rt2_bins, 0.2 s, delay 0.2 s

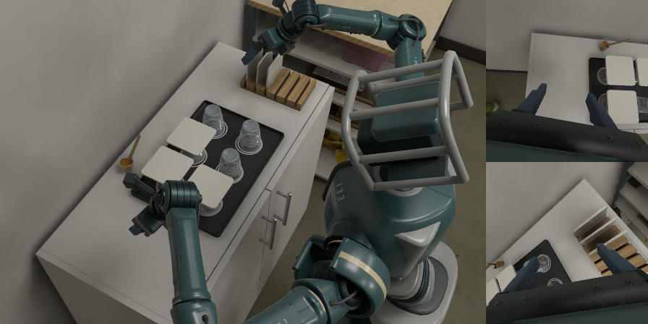R 504 -336 973, 51 5 -86, -34 -90 -26, 110. L 469 262 990, 50 -9 -86, -17 -99 0, 76. Base. Camera 26 707 2002, 27 -54 -80, -88 -48 3

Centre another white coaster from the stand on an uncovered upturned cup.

0 124 108 127 110 111 146 1 128 128 128 128 128 128 80 128 128 128
